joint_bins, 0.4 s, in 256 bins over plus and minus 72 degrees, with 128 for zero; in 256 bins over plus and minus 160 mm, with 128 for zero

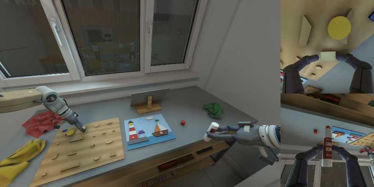R joints 110 65 -98 128 -49 -7 21, 443 -217 192, 51 48 -71, -68 73 0, 19, tips 0 -18 146, 0 18 146. L joints 102 65 -122 74 -56 23 -15, 420 493 14, 15 -26 -95, 49 86 -15, 41, tips 0 30 130, 0 -28 130. Torso joints 412. Base. Head 14 31. Camera 117 23 544, 83 21 -52, 25 -97 0

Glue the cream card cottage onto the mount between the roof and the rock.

128 128 128 128 128 128 128 7 128 128 128 128 128 128 128 128 128 128 128 128 128 60 128 123 128 128 132 128 128 128 128 128 128 128
